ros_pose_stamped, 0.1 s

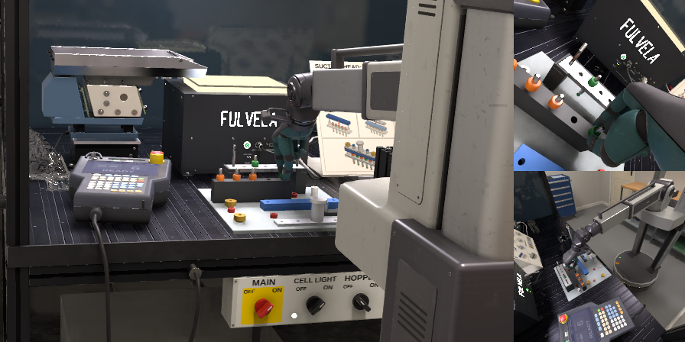R 830 48 70, -1 -7 -100, 100 0 -1, 0, tips 15 37 121, 17 62 122, 6 34 81, -8 30 74, -16 31 65. Base. Camera -886 638 509, 93 -29 -23, -28 -96 6
pose: {position: {x: 0.8297, y: 0.0477, z: 0.0701}, orientation: {x: 0.707, y: 0.707, z: -0.027, w: 0.023}}
gripper: {position: 0.0000}
thumb: {thumb_x: 0.0153, thumb_y: 0.0374, thumb_z: 0.1212}
index: {index_x: 0.0171, index_y: 0.0622, index_z: 0.1222}
middle: {middle_x: 0.0064, middle_y: 0.0338, middle_z: 0.0814}
ring: {ring_x: -0.0083, ring_y: 0.0301, ring_z: 0.0740}
little: {little_x: -0.0165, little_y: 0.0307, little_z: 0.0648}
base: {forward: 0.0000, left: 0.0000, turn_left: 0.000}

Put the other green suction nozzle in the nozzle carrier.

pose: {position: {x: 0.8301, y: 0.0479, z: 0.0704}, orientation: {x: 0.707, y: 0.707, z: -0.027, w: 0.023}}
thumb: {thumb_x: 0.0182, thumb_y: 0.0625, thumb_z: 0.1094}
index: {index_x: 0.0198, index_y: 0.0397, index_z: 0.1143}
middle: {middle_x: 0.0064, middle_y: 0.0328, middle_z: 0.0774}
ring: {ring_x: -0.0083, ring_y: 0.0291, ring_z: 0.0700}
little: {little_x: -0.0155, little_y: 0.0297, little_z: 0.0608}
base: {forward: 0.0001, left: 0.0002, turn_left: 0.000}
